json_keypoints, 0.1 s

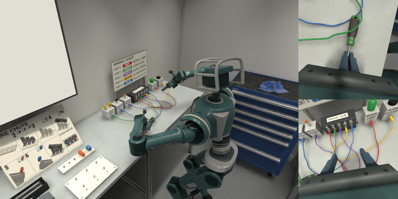R 512 -234 1032, 68 0 -74, 0 -100 0, 70. L 436 145 881, 20 -56 -81, -97 -20 -10, 5. Base. Camera -227 991 1774, 51 -69 -52, -80 -60 0
{"right": {"points": [430.8, -233.8, 1120.1, 511.9, -188.6, 1031.8, 512.2, -278.6, 1031.8]}, "left": {"points": [411.9, 212.1, 978.1, 423.3, 142.6, 880.0, 447.9, 147.6, 882.6]}, "base": [0.0, 0.0, 0.000]}

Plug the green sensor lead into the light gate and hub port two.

{"right": {"points": [430.7, -233.8, 1120.2, 511.8, -188.6, 1031.9, 512.1, -278.5, 1031.9]}, "left": {"points": [412.3, 211.8, 978.4, 416.7, 142.0, 878.8, 456.9, 147.8, 885.0]}, "base": [-0.1, 0.0, 0.000]}
